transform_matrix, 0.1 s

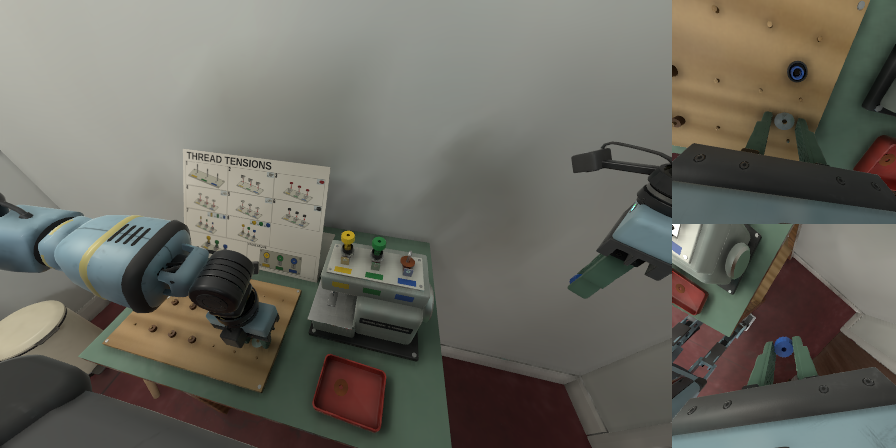R 448 -267 252, 1 0 -100, 75 -66 0, 25. L 353 225 12, 0 0 -100, 0 -100 0, 34. Base. Head 13 41. Camera 204 19 504, 73 17 -66, 23 -97 0
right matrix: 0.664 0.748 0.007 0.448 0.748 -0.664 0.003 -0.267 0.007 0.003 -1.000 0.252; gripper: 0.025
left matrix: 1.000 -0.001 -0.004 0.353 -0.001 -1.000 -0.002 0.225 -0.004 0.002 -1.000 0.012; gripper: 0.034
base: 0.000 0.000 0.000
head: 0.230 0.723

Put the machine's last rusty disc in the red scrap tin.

right gripper: 0.018
left matrix: 1.000 -0.001 -0.004 0.353 -0.001 -1.000 -0.002 0.225 -0.004 0.002 -1.000 0.022; gripper: 0.040
head: 0.228 0.723
